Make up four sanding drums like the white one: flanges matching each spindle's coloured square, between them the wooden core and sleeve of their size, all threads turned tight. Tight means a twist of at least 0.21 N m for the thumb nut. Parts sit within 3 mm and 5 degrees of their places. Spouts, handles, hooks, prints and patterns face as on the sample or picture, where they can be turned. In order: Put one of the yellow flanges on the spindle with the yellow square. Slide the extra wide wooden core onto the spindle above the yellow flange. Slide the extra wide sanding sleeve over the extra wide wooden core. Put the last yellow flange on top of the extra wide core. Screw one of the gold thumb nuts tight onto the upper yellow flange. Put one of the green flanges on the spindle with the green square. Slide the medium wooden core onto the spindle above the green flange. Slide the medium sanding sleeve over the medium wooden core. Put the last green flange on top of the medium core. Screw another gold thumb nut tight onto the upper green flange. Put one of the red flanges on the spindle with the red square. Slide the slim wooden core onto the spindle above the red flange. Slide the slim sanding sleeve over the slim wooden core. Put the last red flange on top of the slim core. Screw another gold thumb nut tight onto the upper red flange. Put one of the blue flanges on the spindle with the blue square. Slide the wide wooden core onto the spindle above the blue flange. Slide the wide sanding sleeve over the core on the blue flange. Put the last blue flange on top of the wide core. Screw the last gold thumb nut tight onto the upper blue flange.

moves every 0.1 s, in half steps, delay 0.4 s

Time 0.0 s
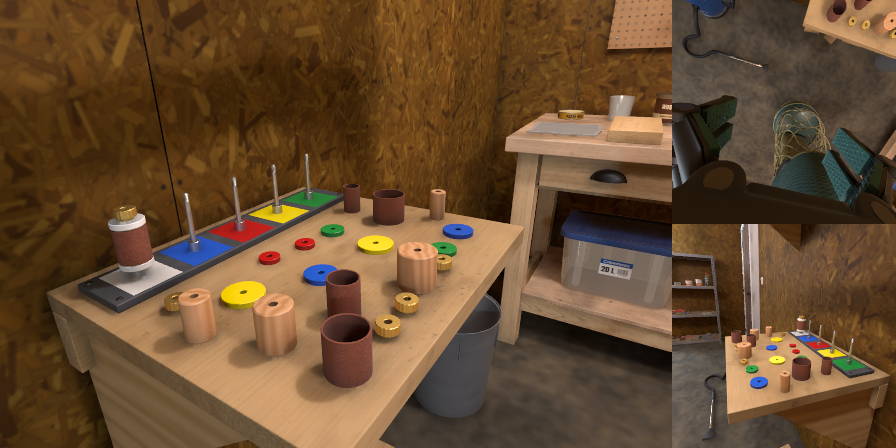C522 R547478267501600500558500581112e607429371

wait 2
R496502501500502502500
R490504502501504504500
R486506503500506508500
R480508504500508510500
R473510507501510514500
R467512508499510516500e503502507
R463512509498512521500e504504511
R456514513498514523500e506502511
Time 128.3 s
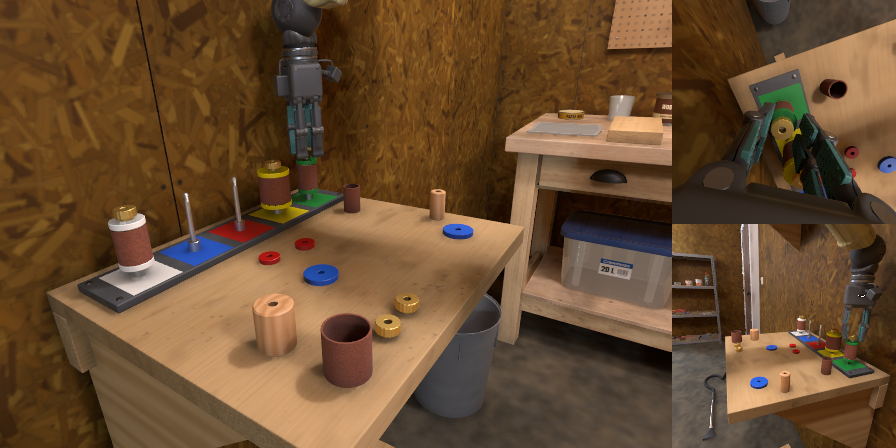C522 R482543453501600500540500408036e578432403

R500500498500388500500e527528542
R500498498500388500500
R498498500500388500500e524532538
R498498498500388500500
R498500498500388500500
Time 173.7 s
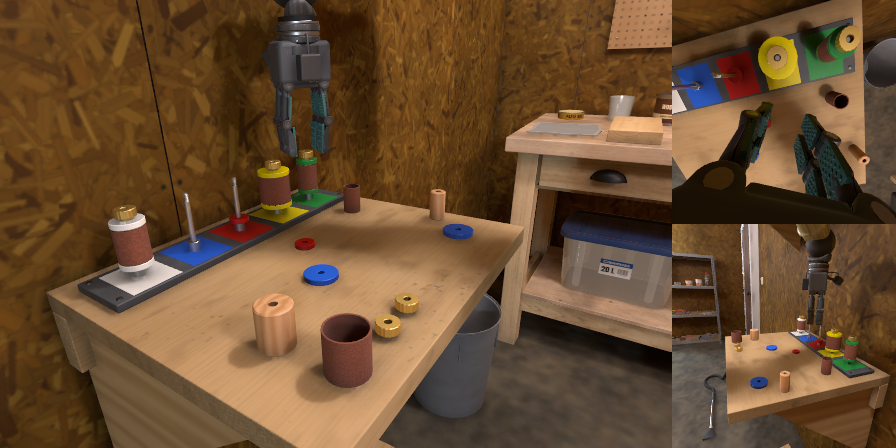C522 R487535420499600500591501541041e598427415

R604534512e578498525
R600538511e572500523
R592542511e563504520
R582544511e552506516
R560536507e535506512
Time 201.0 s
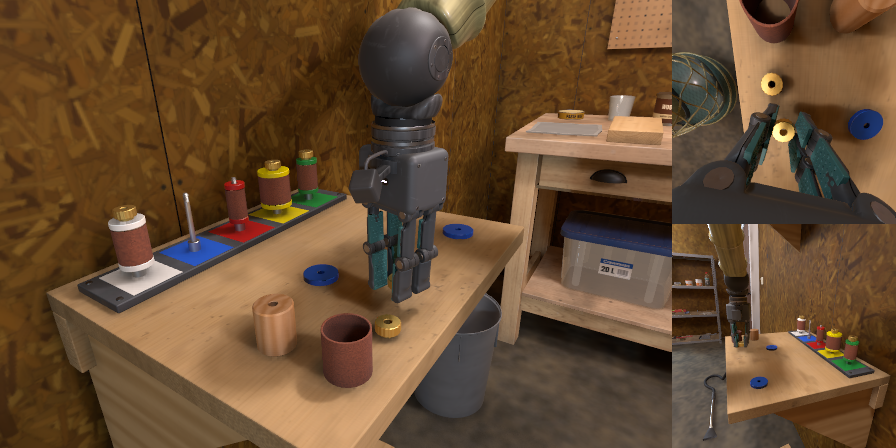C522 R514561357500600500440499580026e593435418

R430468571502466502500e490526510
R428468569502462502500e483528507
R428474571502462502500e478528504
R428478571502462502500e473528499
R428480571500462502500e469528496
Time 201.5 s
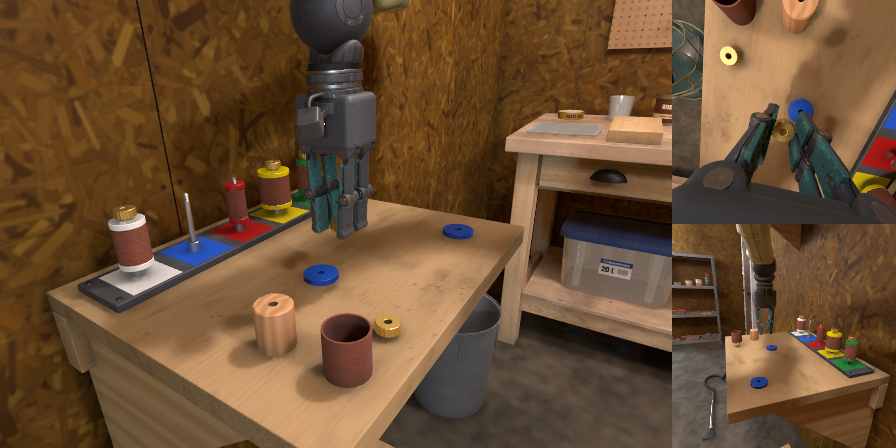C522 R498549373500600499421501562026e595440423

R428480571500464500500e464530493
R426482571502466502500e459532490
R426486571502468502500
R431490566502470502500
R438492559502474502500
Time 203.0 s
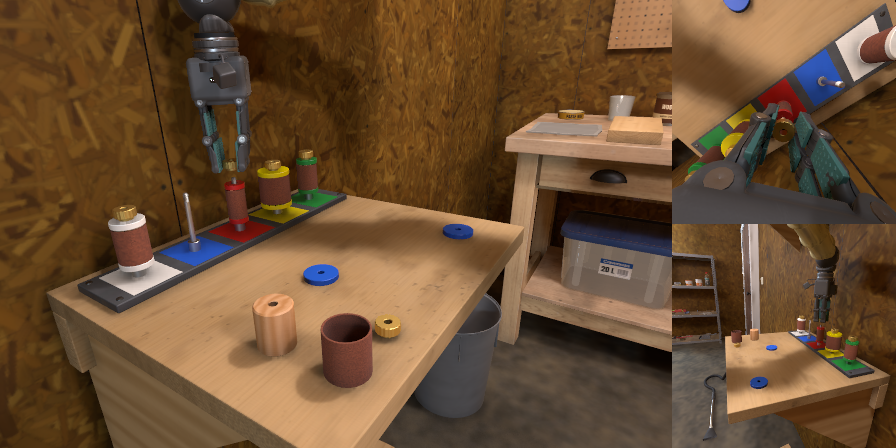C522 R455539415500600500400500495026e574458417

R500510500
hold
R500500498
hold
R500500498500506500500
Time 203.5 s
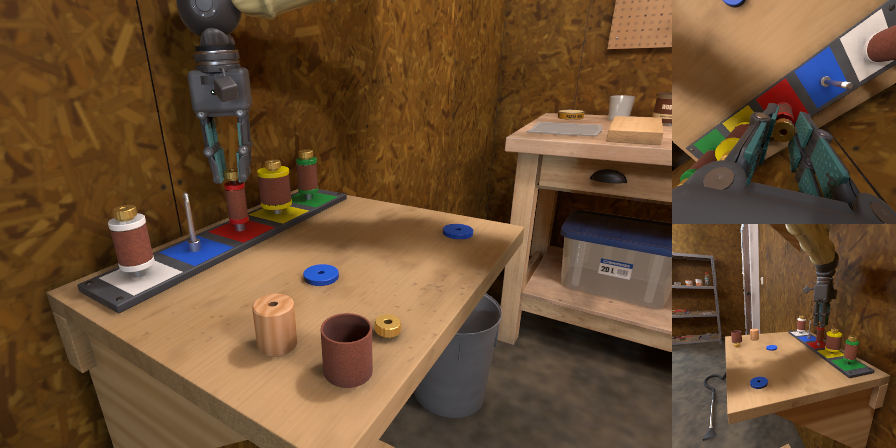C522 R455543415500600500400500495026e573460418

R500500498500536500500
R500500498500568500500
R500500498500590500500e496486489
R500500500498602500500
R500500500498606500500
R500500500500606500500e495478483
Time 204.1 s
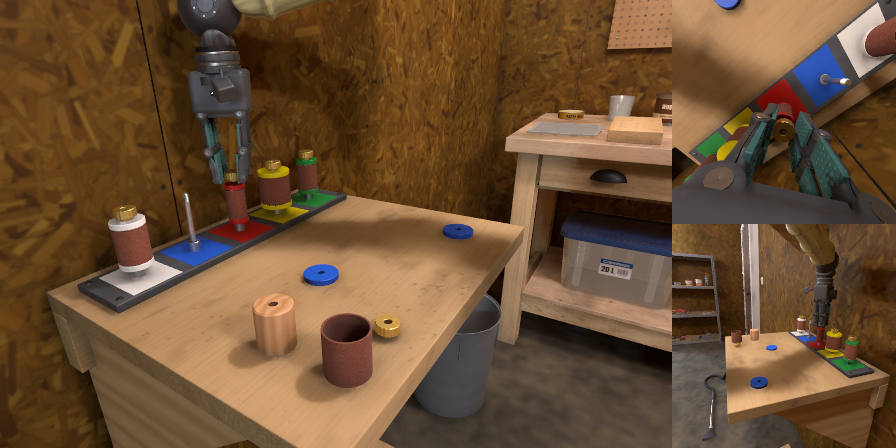C522 R455543415500600500400500506026e573460418

R500500498502608500500
R500500500500610500500
R500500500500612500500e494478479
R502500500500612500500
R502500500500612500500
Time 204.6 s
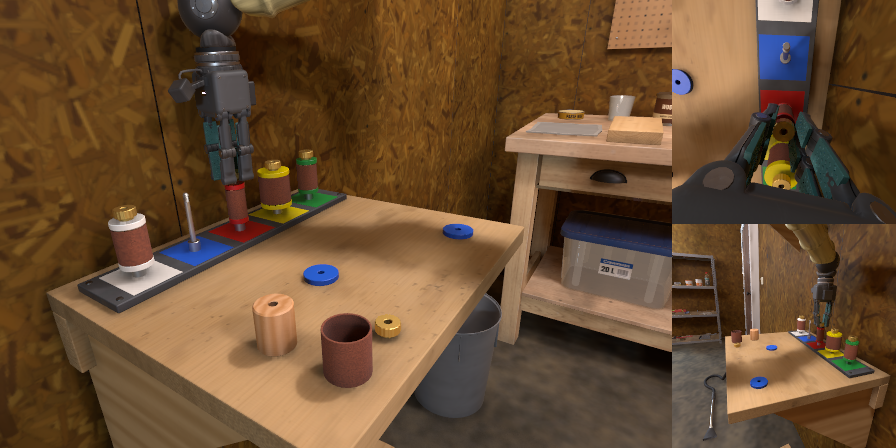C522 R455543415500600500444500583026e572455414

R502500498500612500500e491476473
R502500498500612500500
R502500498498612500500
R502500498498612500500e488476468
R502498498500612500500
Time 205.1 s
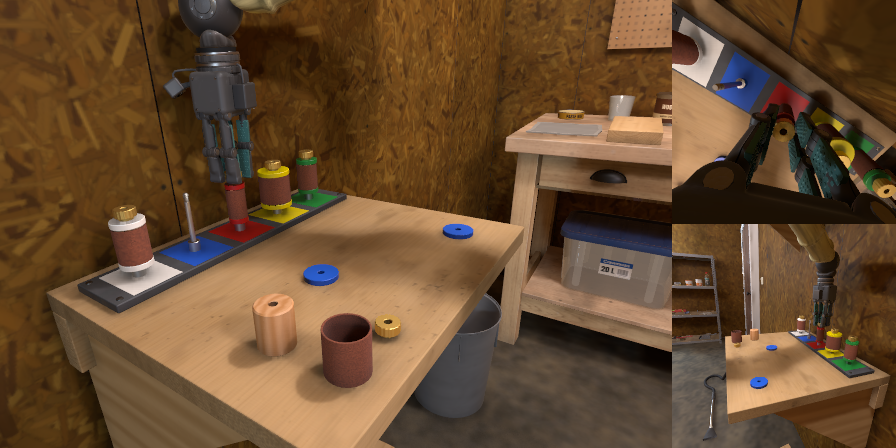C522 R455544416500600500542500591025e570448408

R502498498500612500500e487478464
R501498496498610500500
R501498496498612500500
R501498496500610500500e481480457
R501498496500604500500
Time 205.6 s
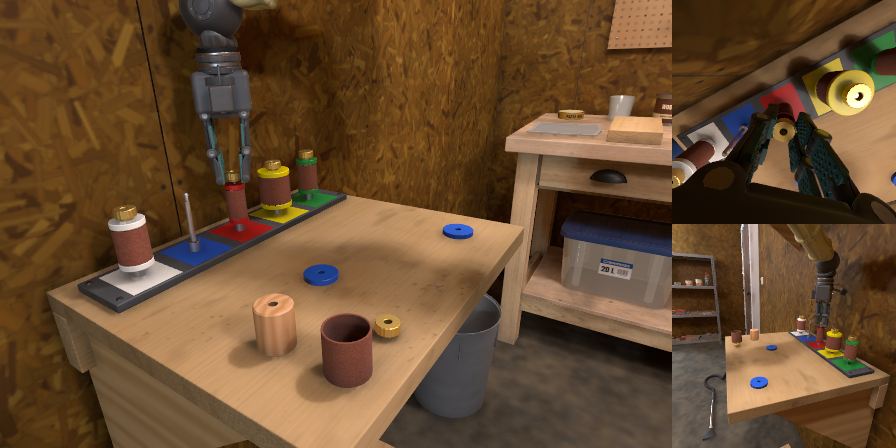C522 R455544416500600500600500509025e567441399

R501498496500592500500
R501498496500558500500
R501498496500524500500
hold
R501498496500498498490
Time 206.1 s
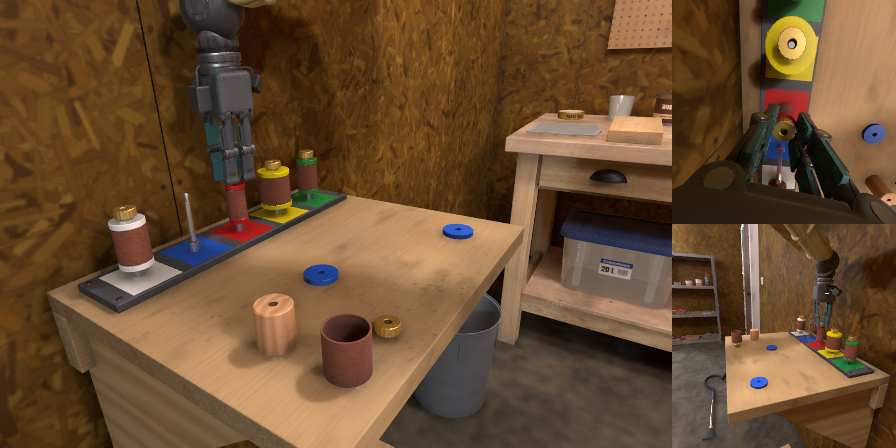C522 R455544416500600500560500420025e563436388

hold
R501498496500498500500
hold
hold
R501498496500498500510
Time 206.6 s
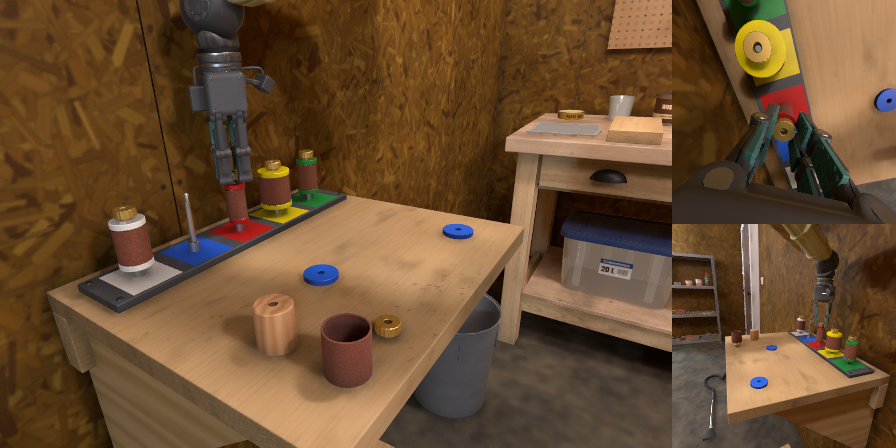C522 R456544416500600500537500407025e561435384

hold
hold
hold
R500500500500498500500
R500500500500472500500
R500500500500436500500e513512534
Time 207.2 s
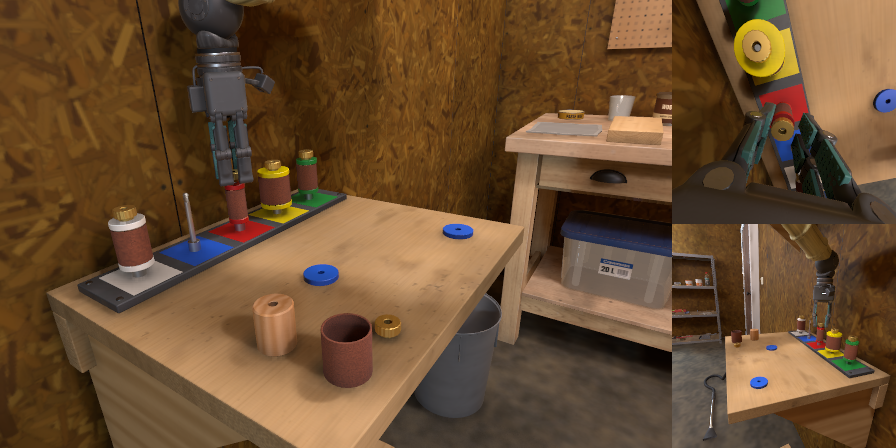C522 R456544415500600500537500407035e561435384

R500498500500410500500
R500500502500396500500
R498498500500390500500e517522546
R498498498500388500500
R498498500502388500500e514526542
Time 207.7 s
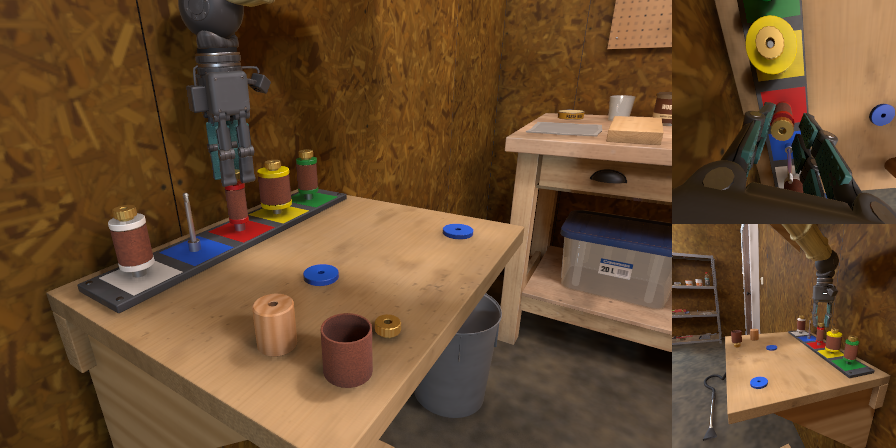C522 R456544415500600500557500418035e562436387

R500502500502388500500
R500502500500390500500
R500498498500388500500e511526535
R500498498502390500500
R500500498502390500500e508526529
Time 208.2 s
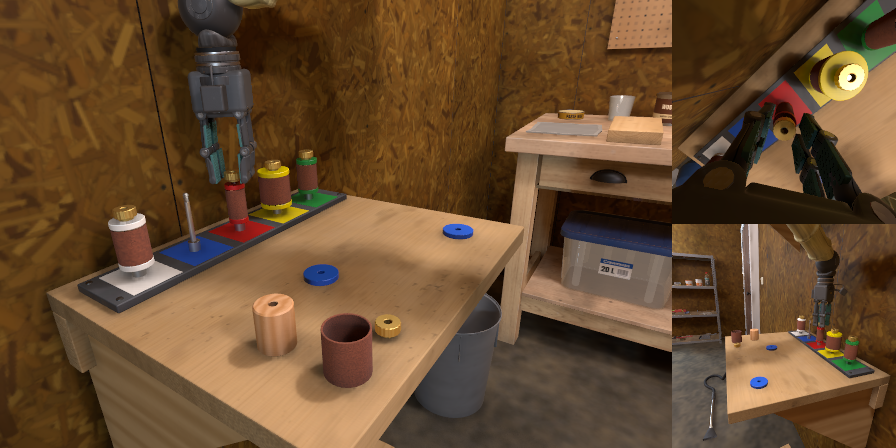C522 R455544416500600500600500505035e567442399

R499500496500388498500
R499500496500388500500
R501500496500388500500e509526527
R501498496500388500500
R500498498500390500500
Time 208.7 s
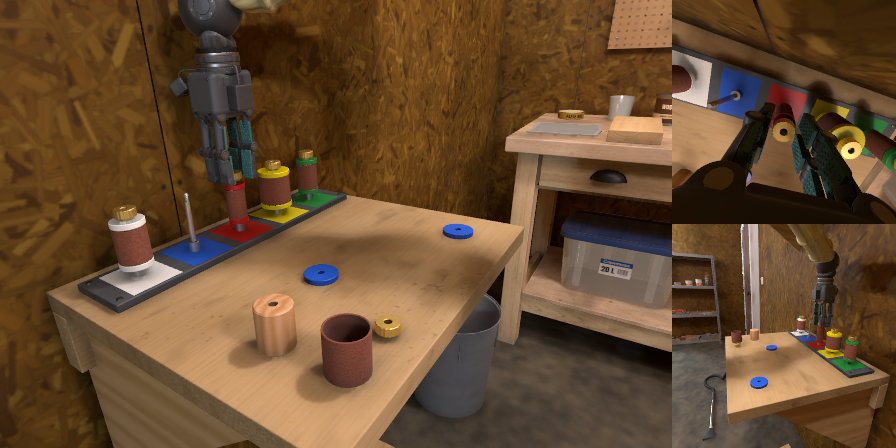C522 R455544416500600500547500588035e570448407

R502502498502392500500e506524519
R502500498502392500500
R502498498500396500500
R502498498500400500500e505522517
R502500498500406500500
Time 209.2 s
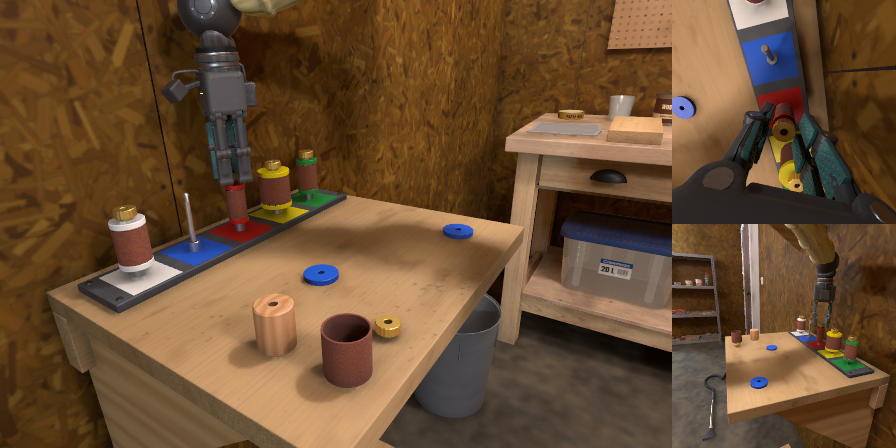C522 R455544415500600500457500590035e572455413

R502500500500434500500
R500500500500470500500
hold
R500498498500500500482
hold
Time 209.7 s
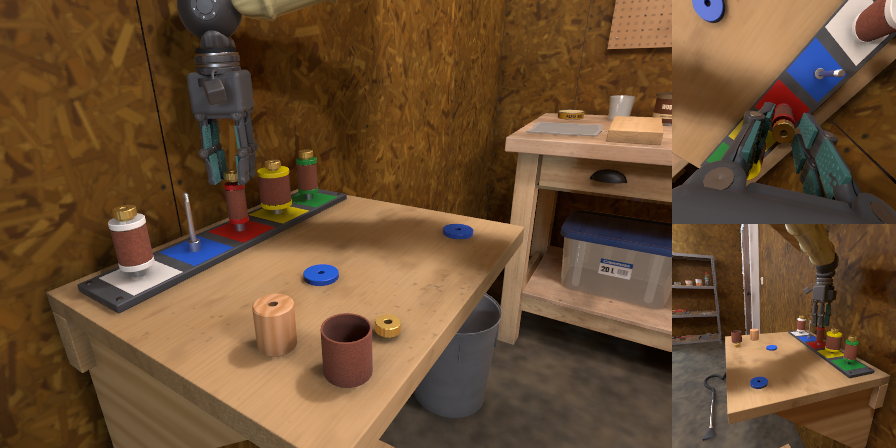C522 R455544415500600500400500508035e573460418

hold
hold
hold
R500498498500522500500
R500498498500558500500
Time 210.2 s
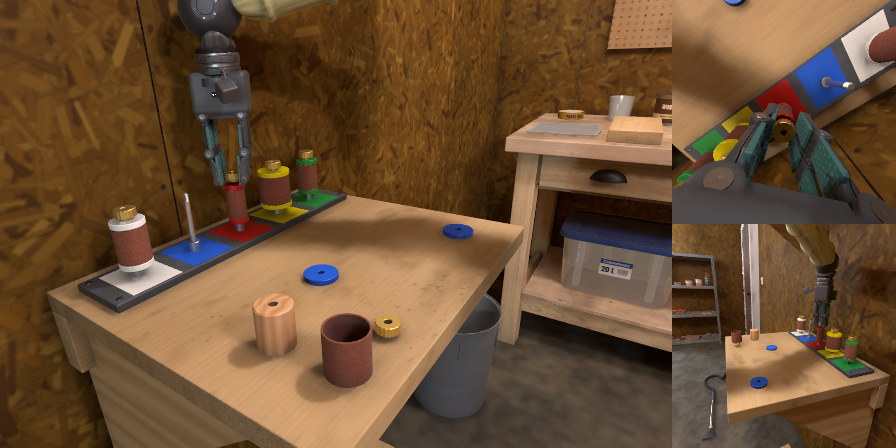C522 R455544415500600500400500495026e573461418

R500500498500586500500e496488491
R500498498500598500500
R500498498500604500500
R500498498500606500500e495480485
R500498498500608500500
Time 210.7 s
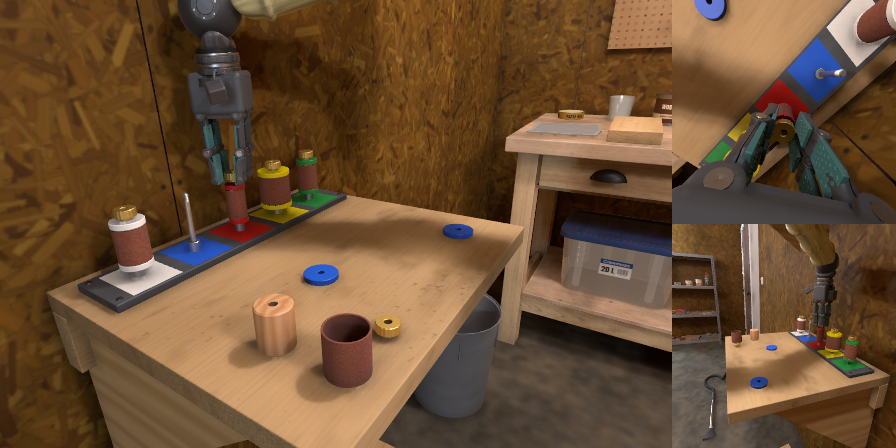C522 R455544415500600500403500523026e573459417

R500498500500608500500
R500498500500610500500e492478479
R500498500500612500500
R500498500500614500500
R502498500500612500500e491476473
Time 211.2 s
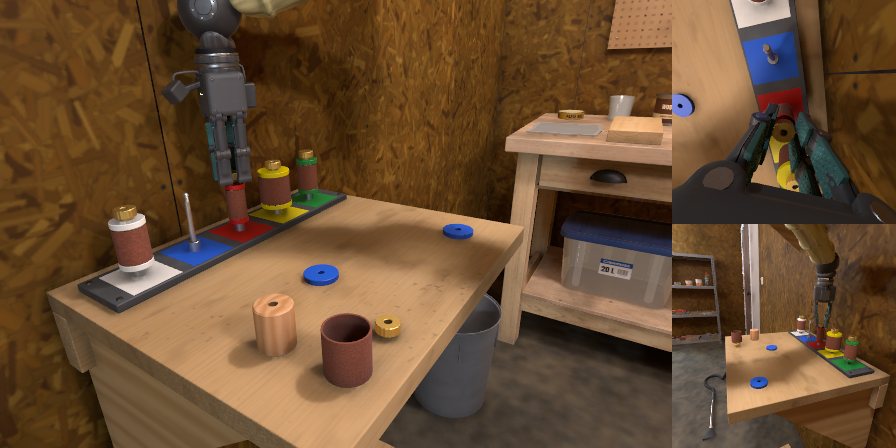C522 R455544415500600500464500593026e572455413

R502498498500612500500
R502498498500612500500e491478473
R502498498500612500500
R502498498498612500500
R502498498498612500500
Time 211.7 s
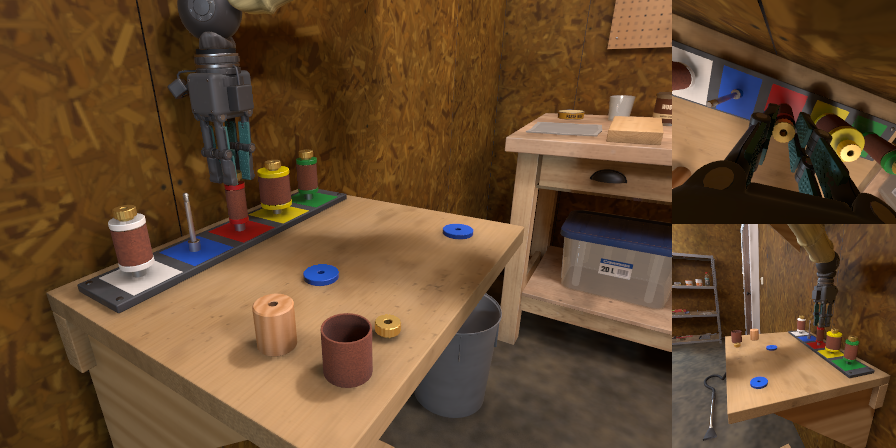C522 R455544416500600500562500579026e569448407

R502498498500610500500e487478464
R502498498500610500500
R502498498500612500500
R501498496500608500500e484480458
R501498496500598500500
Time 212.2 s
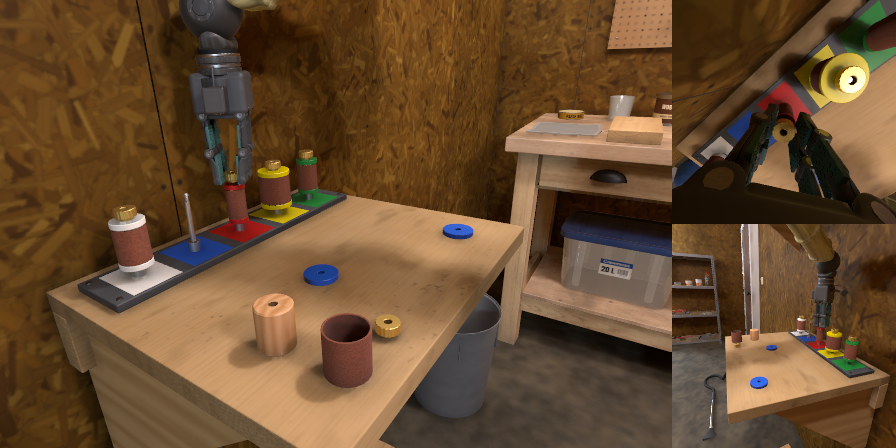C522 R455544416500600499600500496025e566442398

R502498498500574500500
R502498498500538500500
hold
hold
R500496498500498498510
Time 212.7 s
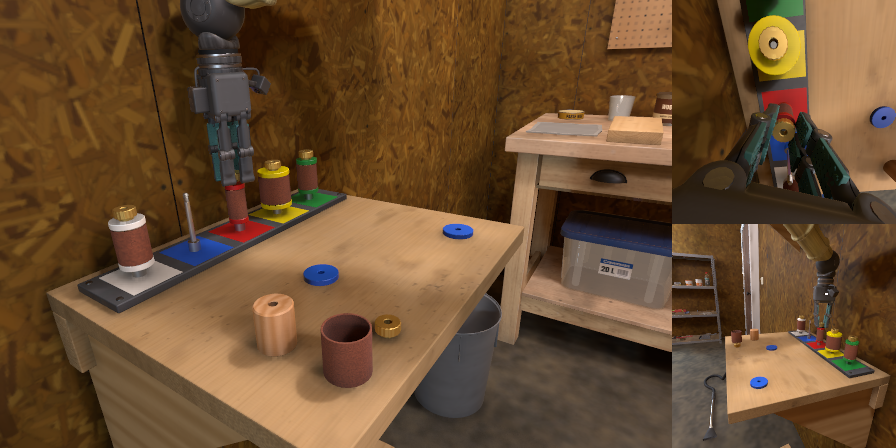C522 R456544416500600500546500411025e563436388

hold
R500498498500500500500
R502500498
R502500500500496500500
R500498500500468500500
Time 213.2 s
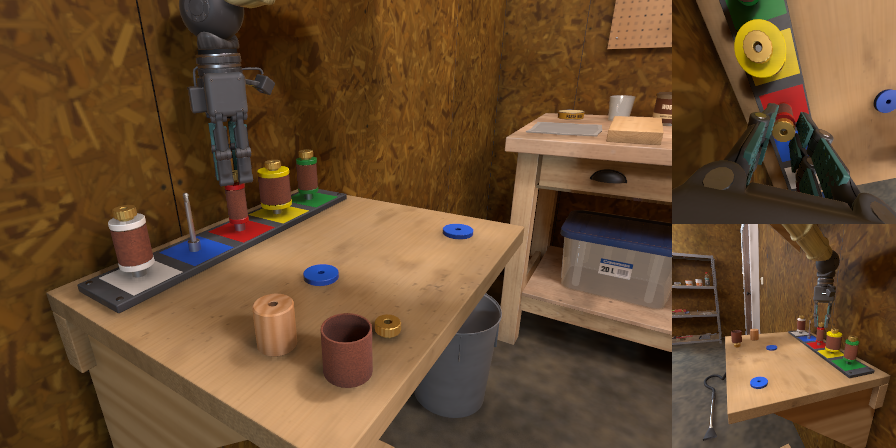C522 R455544416500600500537500407034e561436385

R500498500500434500500e512510532
R500500502502408500500
R500500502502394500500e517520546
R498500500500388500500
R498498500500388500500
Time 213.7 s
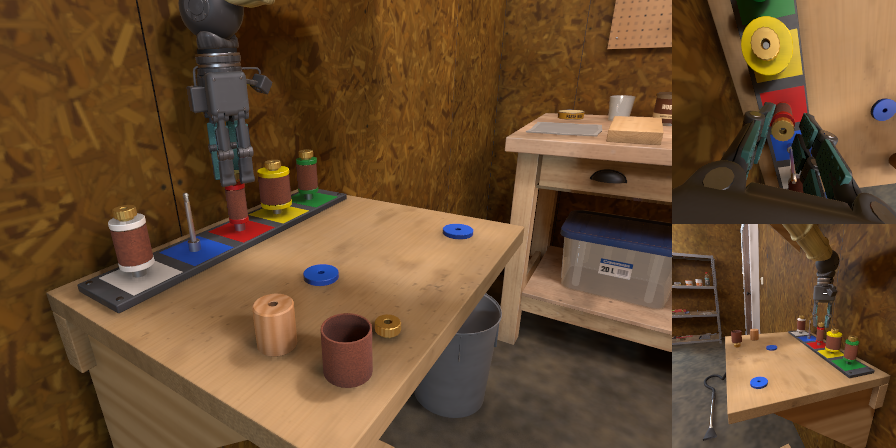C522 R456544416500600500552500414036e562436386

R500500498500388500500e514524540
R500500498500390500500
R498500498500388500500
R500500498502388500500e511528535
R499500496502388500500
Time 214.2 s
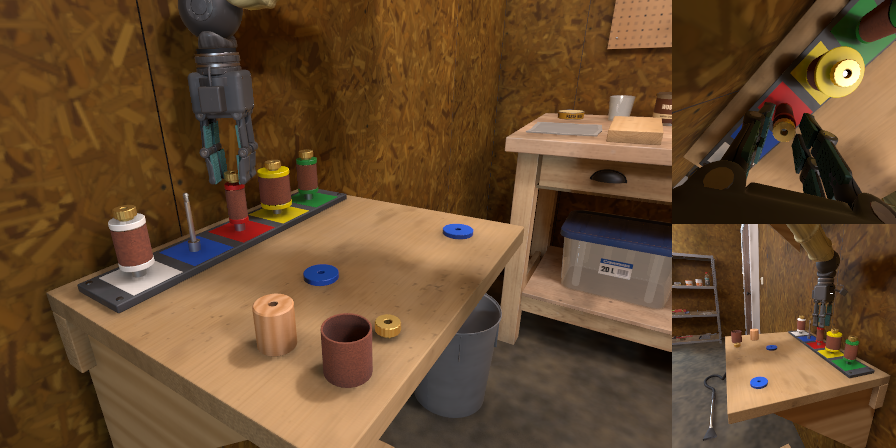C522 R455544416500600500600500496036e566441397

R500500498500388500500
R500498498500390500500
R501500496500388500500e509526527
R501500496500388500500
R500500498502390500500e507526523
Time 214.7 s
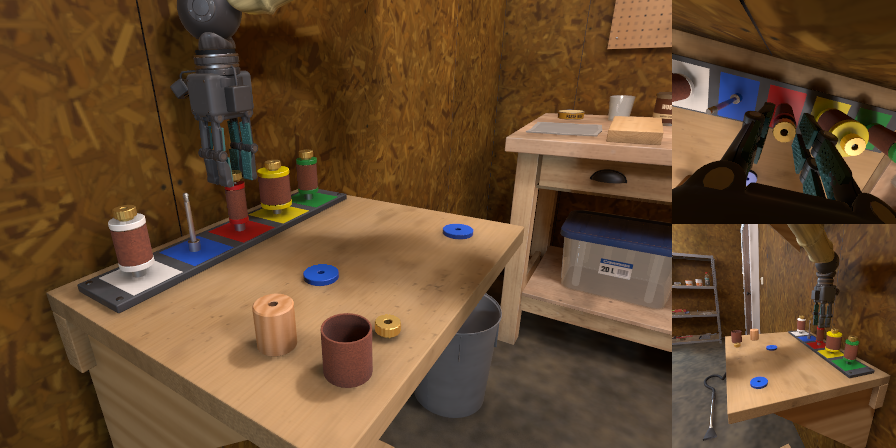C522 R455544416500600500554500584036e569448407

R502500498502390500500
R502500498500392500500
R502498498500394500500e508524519
R502498498500394500500
R502500498502398500500
